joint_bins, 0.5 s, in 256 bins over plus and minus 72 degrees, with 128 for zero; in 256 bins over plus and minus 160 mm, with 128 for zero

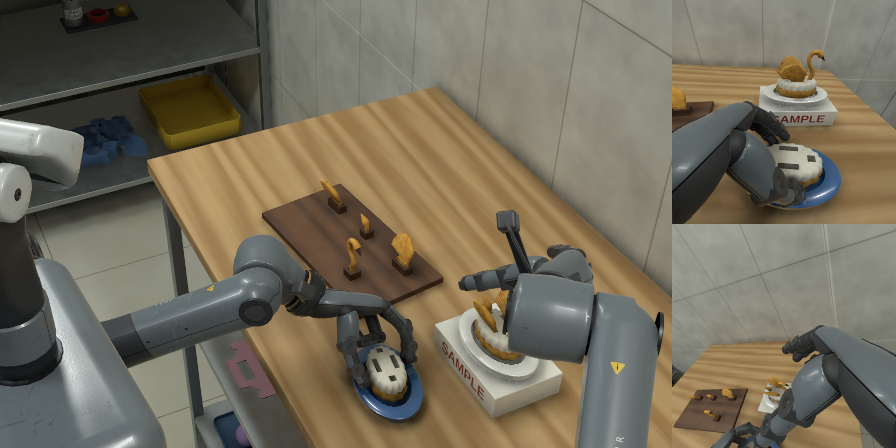R joints 51 66 -28 106 -95 54 -108, 571 -52 311, 2 81 -59, 99 -10 -11, 96, tips 17 -13 122, 29 106 124, 6 107 125, -18 107 121. L joints -3 26 -16 127 32 -61 49, 521 121 37, 7 -64 -76, -100 -9 -1, 61, tips 16 -8 124, 27 -84 125, 6 -87 124, -13 -40 65. Torso joints 627. Base. Camera -28 -659 1029, 41 67 -62, 86 -52 0

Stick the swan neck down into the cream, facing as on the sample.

128 128 128 128 128 128 128 255 128 128 128 128 128 128 128 128 128 128 128 128 133 132 135 134 135 118 131 161 129 128 128 128 128 128 128 130 128 128 128 129 128 128 128 128
